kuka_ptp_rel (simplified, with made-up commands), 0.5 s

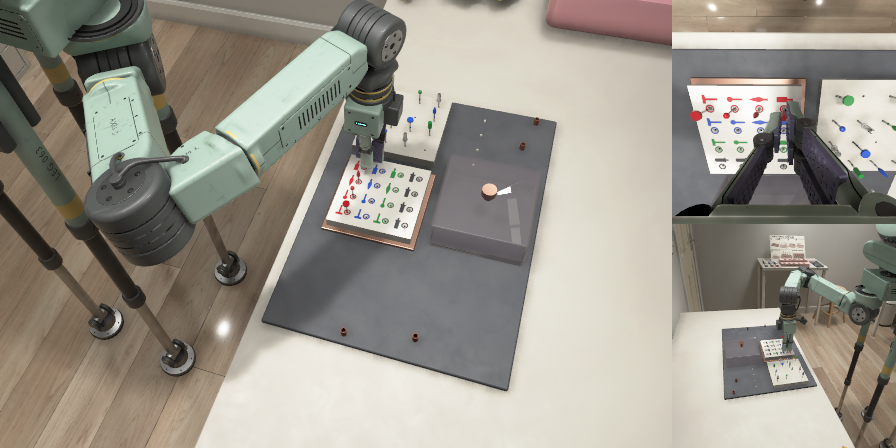R joints 53 102 -78 123 -72 94 -114, 600 70 843, -3 0 -100, -10 100 0, 5. Torso joints 562. Base. Camera 856 -524 1628, -27 48 -83, 92 40 -6

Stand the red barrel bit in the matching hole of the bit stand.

PTP_REL {A1 0.01, A2 -0.04, A3 -0.05, A4 0.04, A5 -0.06, A6 -0.03, A7 0.00}
GRIP(18.0)
